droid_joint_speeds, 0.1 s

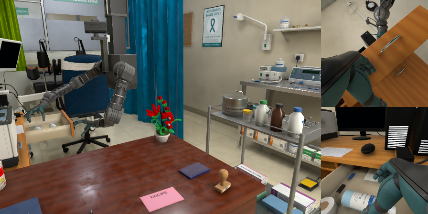R joints 48 46 -68 93 -131 28 -119, 619 -120 97, 8 59 -81, 99 2 11, 74, tips 15 2 125, 21 91 126, 4 91 125, -12 92 122. L joints 30 23 -109 99 -67 -90 103, 355 -15 -9, 80 -5 -60, -58 21 -79, 74, tips 15 -2 125, 21 -91 126, 4 -91 125, -12 -92 121. Torso joints 209. Base. Camera 656 1712 618, -50 -82 -26, -85 52 0

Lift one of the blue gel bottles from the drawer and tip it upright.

[0.00, 0.00, 0.00, 0.00, 0.00, 0.00, 0.00, 0.23, 0.000, 0.000, 0.000, 0.000, 0.000, 0.000, 0.000, 0.000, 0.000, 0.000, 0.000, 0.000, 0.00, 0.00, 0.00, 0.00, 0.00, 0.00, 0.00, 0.23, 0.000, 0.000, 0.000, 0.000, 0.000, 0.000, 0.000, 0.000, 0.000, 0.000, 0.000, 0.000, 0.000, 0.000, 0.000, 0.00]
